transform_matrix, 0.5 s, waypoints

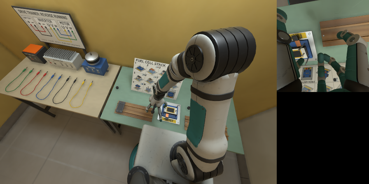R 376 168 117, 0 0 -100, 87 49 0, 73, tips 0 -119 127, 68 -22 147, 3 4 139, -1 -9 134, -68 -22 147. Base. Camera 7 205 909, 50 13 -86, 25 -97 0
matrix: -0.487 0.873 0.001 0.376 0.873 0.487 -0.003 0.168 -0.003 -0.001 -1.000 0.117; gripper: 0.073; thumb: 0.000 -0.119 0.127; index: 0.068 -0.022 0.147; middle: 0.003 0.004 0.139; ring: -0.001 -0.009 0.134; little: -0.068 -0.022 0.147
base: 0.000 0.000 0.000

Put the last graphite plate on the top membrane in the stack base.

matrix: -0.531 0.847 -0.002 0.374 0.847 0.531 0.000 0.175 0.001 -0.002 -1.000 0.114; gripper: 0.069; thumb: 0.000 -0.119 0.128; middle: -0.004 -0.004 0.132; ring: 0.002 -0.004 0.137; little: -0.069 -0.022 0.147
